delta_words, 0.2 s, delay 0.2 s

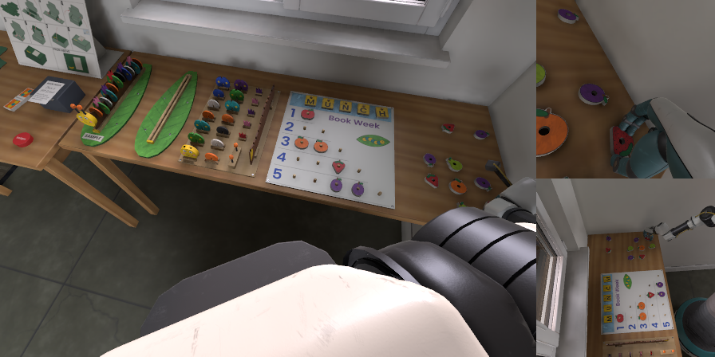R 697 722 299, 0 100 0, 94 0 34, 35, tips 15 21 124, 23 71 125, 6 72 125, -10 40 63, -21 39 57. Base. Camera 1497, 0 87 49, 100 0 0

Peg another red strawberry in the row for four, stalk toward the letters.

R left 2 up 23 away 12 ccw 2 close 15t501516496i499493499m500493498r500500495l500501496
